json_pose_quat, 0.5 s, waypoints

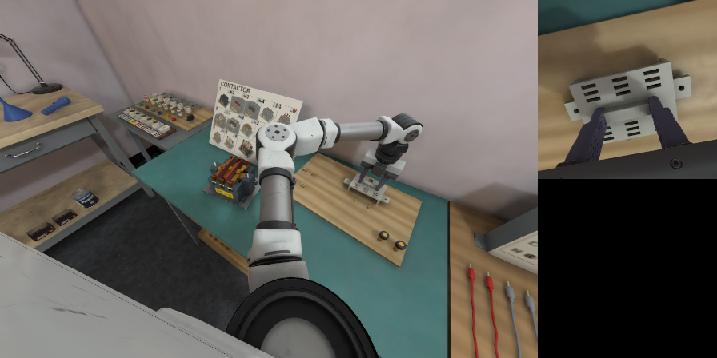R 777 -172 63, 0 0 -100, -33 -95 0, 49. Base. Head 20 47. Camera 245 27 551, 64 23 -73, 34 -94 0
{"arm": {"position": [0.777, -0.172, 0.063], "rotation": [0.002, 0.986, -0.166, 0.000], "gripper": 0.049}, "base": [0.000, 0.000, 0.000], "head": [0.345, 0.820]}

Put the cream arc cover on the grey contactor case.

{"arm": {"position": [0.769, -0.141, 0.121], "rotation": [0.001, 0.988, -0.155, 0.001], "gripper": 0.040}}
